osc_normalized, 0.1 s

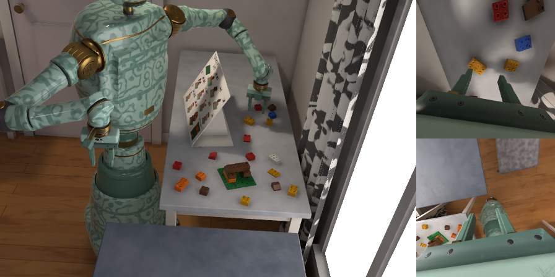R 303 -399 310, 0 0 -100, -81 -59 0, 45. L 365 523 81, 0 0 -100, 92 39 0, 57. Base. Camera 1170 -1159 1265, -43 68 -60, 81 58 7

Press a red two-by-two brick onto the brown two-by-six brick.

[0.000, 0.000, 0.000, 0.000, 0.000, 0.000, 0.17, -0.051, 0.142, -0.010, -0.001, 0.001, 0.081, -0.05, 0.000, 0.000, 0.000]
